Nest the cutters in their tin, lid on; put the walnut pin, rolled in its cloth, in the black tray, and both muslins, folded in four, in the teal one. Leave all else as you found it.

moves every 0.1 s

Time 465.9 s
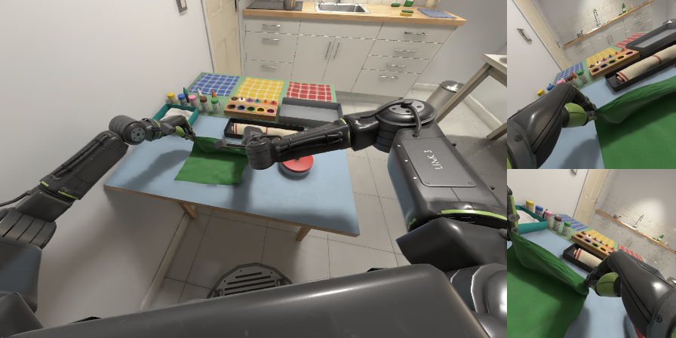C552 R494613363478591536510465593000t512551622i522545624m503551627r488547622l473549610e576557321 L441613373531593522482529406000t515456625i522449626m506452625r487454622l472451609e389584272

R494497484505500500500 L494497484503500499500
R495499484504500500500 L495498484503500499500
R496500484505500499500 L496499485503500499500
R496501485505500499500 L496501485503500500500
R496503484504500500500 L496502484503500500500
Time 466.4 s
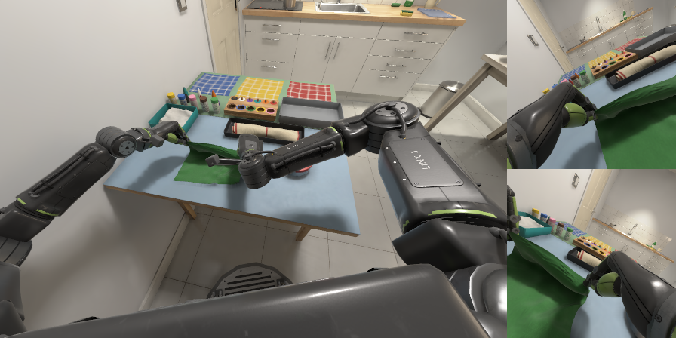C552 R486610354479587545509456590000t512551622i522545624m503551627r488547622l473549610e567558321 L434610365532591528482535408000t515456625i522449626m506452625r487454622l472451609e378583263

R497505484504500500500e488507501 L496504484503501499500
R497506484505500499500e486507501 L496505484503500499500
R497506485505500499500e487508501 L497507485502500499500
R497507485505500500500 L497507485503500500500
R498508486505500500500 L498508485503500500500
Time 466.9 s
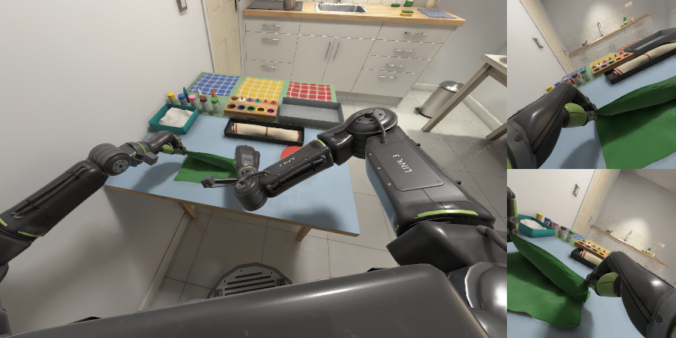C552 R484614347479583552509449585000t512551622i522545624m503551627r488547622l473549610e561563322 L431614357533589533482540410000t515456625i522449626m506452625r487454622l472451609e375583253

R498508486504500499500 L498507486503500499500
R498509487504500499500 L498508487503500499500
R499510487504500500500 L498509488503500500500
R499509489504500500500 L499509490503500500500
R499508491504500499500 L500508491
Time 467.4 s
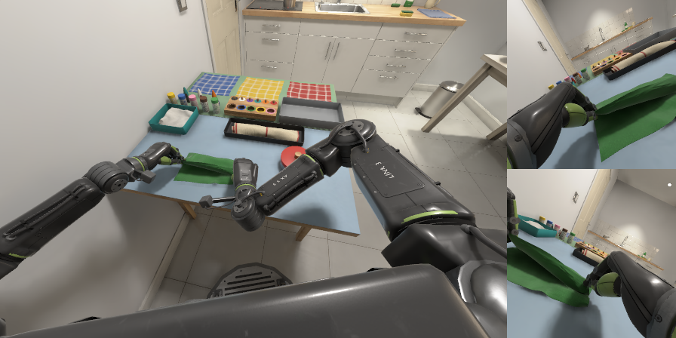C552 R483619340480579558509442581000t512551622i522545624m503551627r488547622l473549610e555569321 L430619351534586538483545412000t515456625i522449626m506452625r487454622l472451609e373584245

R500507493503500500500e495514496 L500507492502500500500
R500506494502500500500e499516495 L500505494
R501503496e500512496 L500503496501500499500
R500502497501500500500e501510497 L500502497
R500501498501500500500
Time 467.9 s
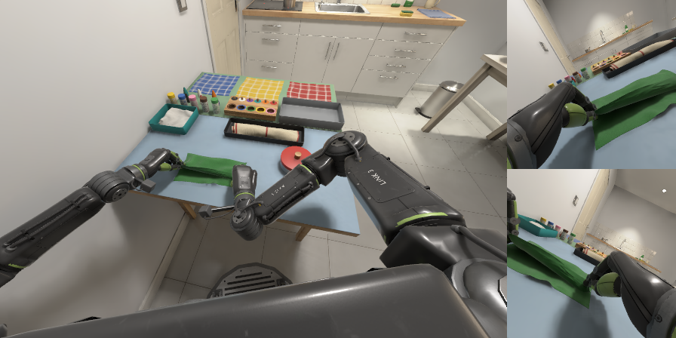C552 R483622338481577561508439579000t512551622i522545624m503551627r488547622l473549610e554576319 L430622348535585539483547413000t515456625i522449626m506452625r487454622l472451609e373586242

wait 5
L502499500
hold
hold
L501498499
hold
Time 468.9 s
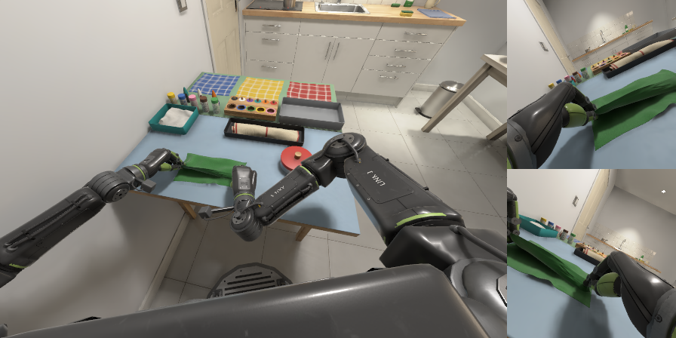C552 R482622338481576562508439578000t512551622i522545624m503551627r488547622l473549610e554577319 L430622348535585539483547413000t515456625i522449626m506452625r487454622l472451609e373586242

R501498499
R501496500 L501498499
R501494500501500500500 L501497499
R501492501 L501496499
R501489502501500500500 L501495499
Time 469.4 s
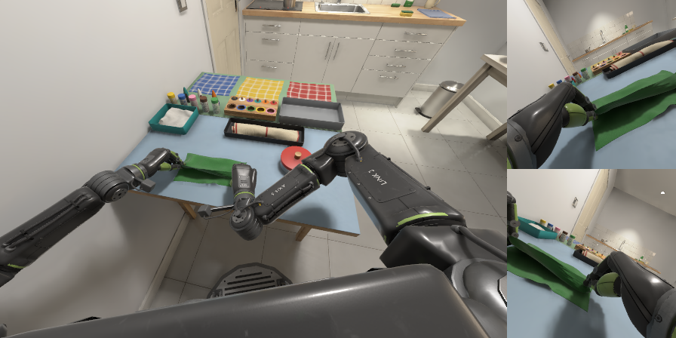C552 R482620338481576562508438578000t512551622i522545624m503551627r488547622l473549610e554576320 L430621348535585539483547413000t515456625i522449626m506452625r487454622l472451609e373585242

R501487503502500500500 L501494498
R501485505502500500500 L501493498
R501483507502501500500 L501492497
R500483507503501500500e499489503 L500492497
R500485507e500488503 L500494497
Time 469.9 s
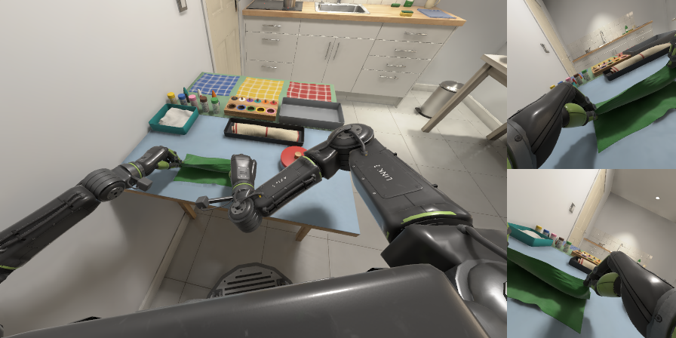C552 R482612342481573566509435575000t512551622i522545624m503551627r488547622l473549610e555571321 L430618347534585539483547413000t515456625i522449626m506452625r487454622l472451609e372584242

R500487507502500500500 L501495497
R501490506 L501496496
R501492504501500500500 L501496497
R501494503 L501497498
hold
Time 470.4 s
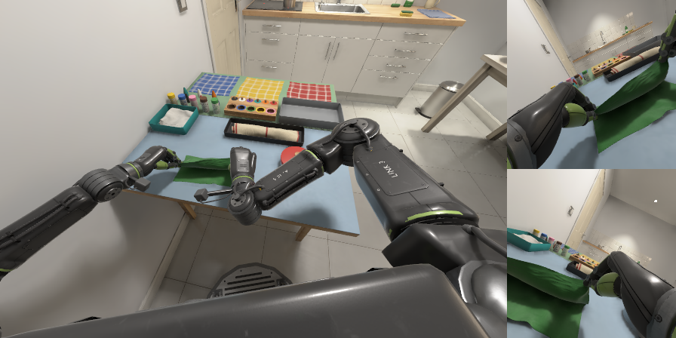C552 R482608345481572567509433574000t512551622i522545624m503551627r488547622l473549610e556568322 L430617346535585539483547413000t515456625i522449626m506452625r487454622l472451609e371583241

hold
hold
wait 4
R501501499
R501503498 L500499498
R502505496 L500501497
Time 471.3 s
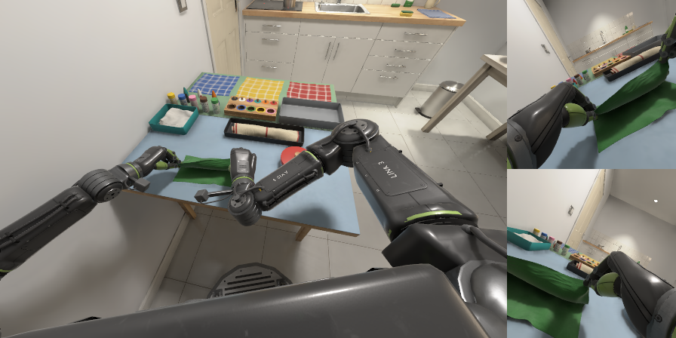C552 R482609344481572567509434574000t512551622i522545624m503551627r488547622l473549610e556569321 L429617346535585539483547413000t515456625i522449626m506452625r487454622l472451609e371583240

R502506494499500500500 L501502497
R501509493 L501503497
R501512492499500500500 L501504496
R501514491498500500500e497507499 L500505496
R501515490497500500500e496508498 L500505496
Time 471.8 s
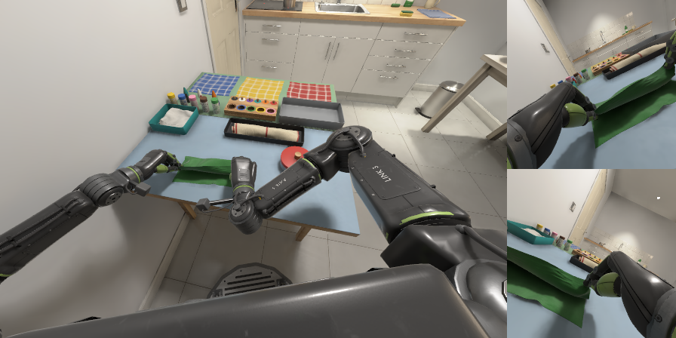C552 R482615340481574565508436576000t512551622i522545624m503551627r488547622l473549610e555572320 L429620344535585539483547413000t515456625i522449626m506452625r487454622l472451609e371583239

R502515490498500500500e497510497 L500505496
R502513491498500501500e497509497 L500504496
R501510492 L501503497
R501508494499500500500 L501503498
R500505496 L501502499
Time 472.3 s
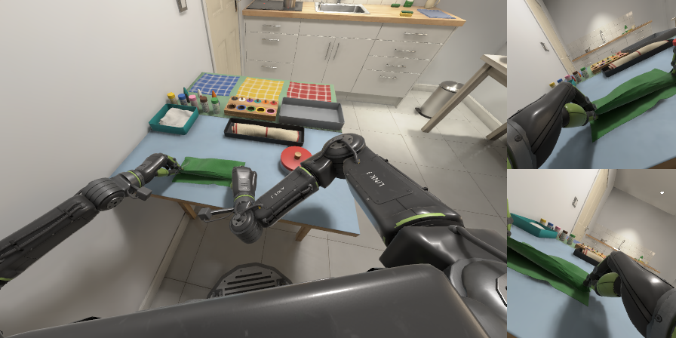C552 R483622337481576562509438578000t512551622i522545624m503551627r488547622l473549610e554577319 L429623343535585539483547413000t515456625i522449626m506452625r487454622l472451609e371584238

R500503497e502509497
L501499499
R502499499
hold
R501499499 L500499499
Rt508532479
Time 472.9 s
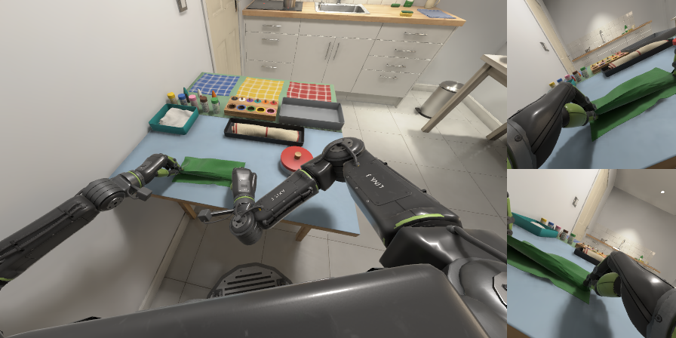C552 R482623336481576562509438578000t512551622i522545624m503551627r488547622l473549610e554579318 L429623343535585539483547413000t515456625i522449626m506452625r487454622l472451609e371584238

Rt506522486i497488493m502491494r499504500l499504500
Rt504497498i500505500m500507498r499514501l498512501
Rt503474503i500521503m499519500r499527502l499524500
Rt503469504i499528502m500516500r500519500l501521500
Rt504461505i499532502m500511500r501509498
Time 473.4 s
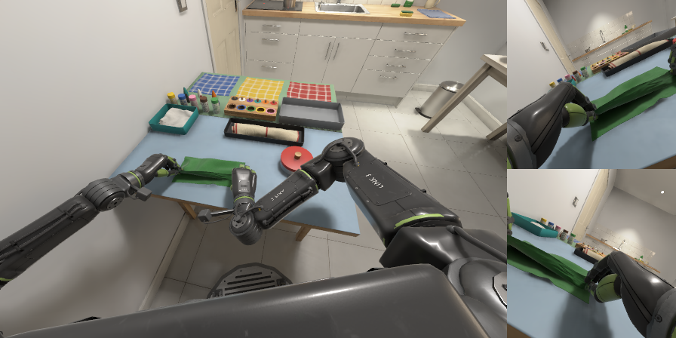C552 R482623336481576562509438578012t513536623i522560626m503566626r487570623l471570610e554579318 L429623343535585539483547413000t515456625i522449626m506452625r487454622l472451609e371584238

Rt503478501m501507499r501504498l501506499
Rt500488500i499504500m501505500
Rt499491501i500498501
Rt498491501
Rt498490501
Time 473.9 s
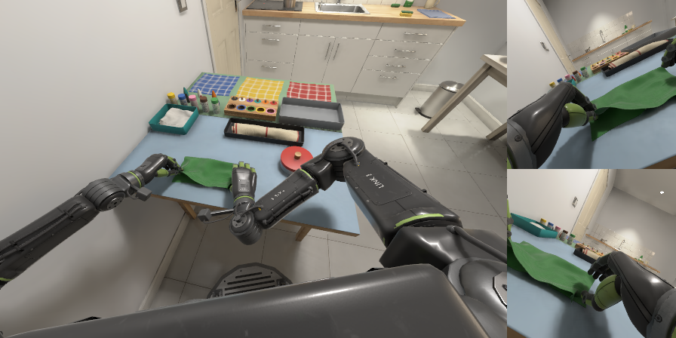C552 R482622336481576562509438578036t516523623i521574626m504573625r488574621l472576609e554579319 L429623343535585539483547413000t515456625i522449626m506452625r487454622l472451609e371584238

R501501498t498490501
R501500498
R501500498t497489502
R501500498
R501500497
R501500497t497490501
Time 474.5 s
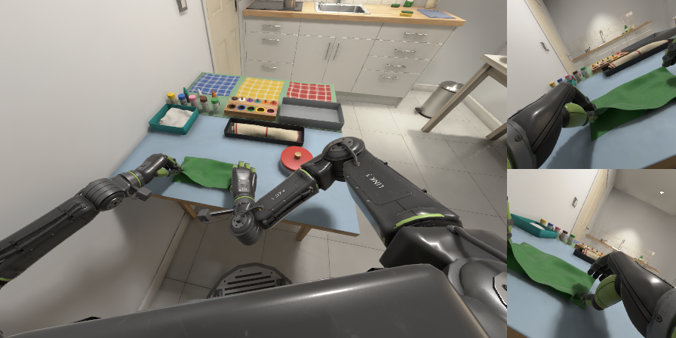C552 R482621336481576562509438578038t516520625i521574626m504573625r488574621l472576609e554579319 L429623343535585539483547413000t515456625i522449626m506452625r487454622l472451609e371584238

R501500497
R501500497
R502499498498500500500
R504498498497499499500
R507495497496499499500t498494500
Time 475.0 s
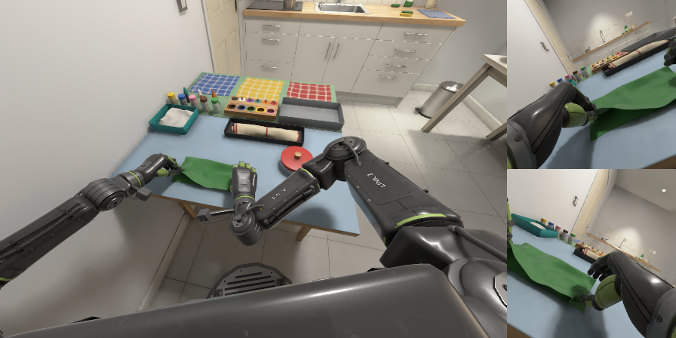C552 R483621335481577561509439579041t515517625i521574626m504573625r488574621l472576609e555579319 L429623343535585539483547413000t515456625i522449626m506452625r487454622l472451609e371584238

R510491496495499498500
R513486496493499498500t499499500
R516483496490498498500t501506500e520481503
R519479499489496496500t502507499
R521476503488494495500
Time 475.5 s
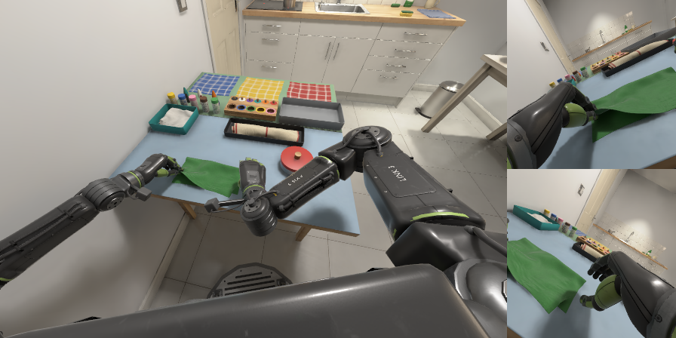C552 R490614333483587547502453588041t514517625i521574626m504573625r488574621l472576609e566570320 L429623343535585539483547413000t515456625i522449626m506452625r487454622l472451609e371584238

R522474505488492494500
R523473505488492494500t500501500
R522474506488492494500
R521475507489491494500e535467487
R520475508490490494500
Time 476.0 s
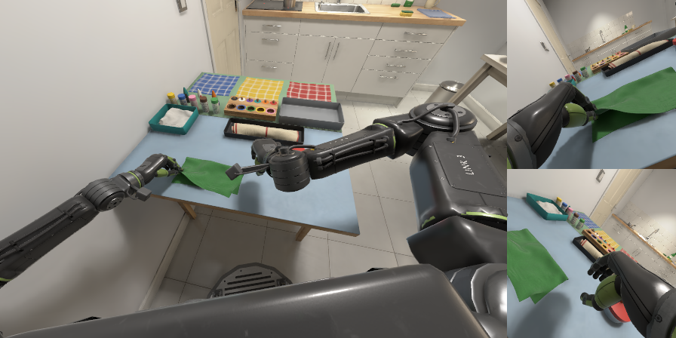C552 R506602336488596524483474595038t515520624i521574626m504573625r488574621l472576609e591555316 L433625343534585539483547413000t515456625i522449626m506452625r487454622l472451609e376586237

R519475509491489494500
R517478509492490494500
R515481507493491495500
R512485506495492496500
R510488505496494496500
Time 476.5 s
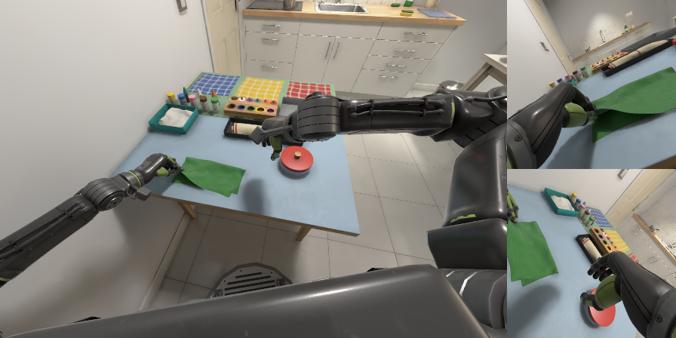C552 R514592339494599509466489593038t515520624i521574626m504573625r488574621l472576609e603545308 L433624343534585539483547413000t515456625i522449626m506452625r487454622l472451609e376586237

R507490503497496497500
R505493501498497499500
R503496500
hold
hold
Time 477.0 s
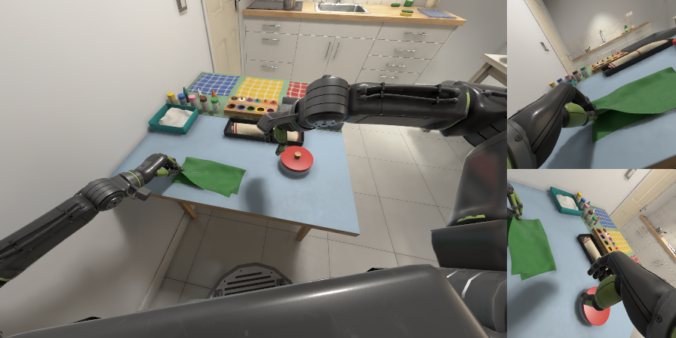C552 R517588341497600505460495591038t515520624i521574626m504573625r488574621l472576609e605543306 L433624343534585539483547413000t515456625i522449626m506452625r487454622l472451609e376586237

Lt506459477
Lt504469484i498517492m499505496r500495501l499495501
Lt502496496i500497499m499490500r499483501l498484502
Lt501519500i501483501m499479501r498475500l499477501
Lt501525500i501480500m500475501r500482500l501478499
Lt500528500i500479498m500480500r502491499l502487498
